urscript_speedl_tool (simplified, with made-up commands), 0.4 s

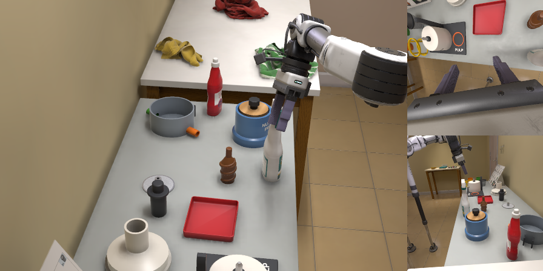R 181 715 1160, -28 89 -37, -12 35 93, 70. Base. Camera 989, 1 54 84, 100 -1 0

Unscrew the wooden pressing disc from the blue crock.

speedl(in_tool([0.016, 0.145, -0.053, -0.18, -0.06, 1.62]), a=5)
rq_move(141)
set_base([0.000, 0.000, 0.000])
